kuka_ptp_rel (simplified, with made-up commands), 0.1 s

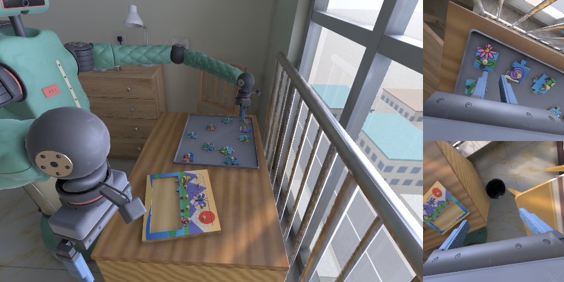R joints 107 63 -95 80 -84 101 -162, 828 -595 325, 0 0 -100, 0 -100 0, 110. L joints 84 49 -89 77 -93 85 -131, 919 421 60, 0 -1 -100, 36 -93 0, 26. Torso joints 562. Base. Camera 1053 -779 702, -21 80 -56, 96 26 2

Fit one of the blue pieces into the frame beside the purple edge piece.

L: PTP_REL {A1 -0.14, A2 0.11, A3 0.04, A4 -0.76, A5 -0.14, A6 -0.23, A7 -0.29}
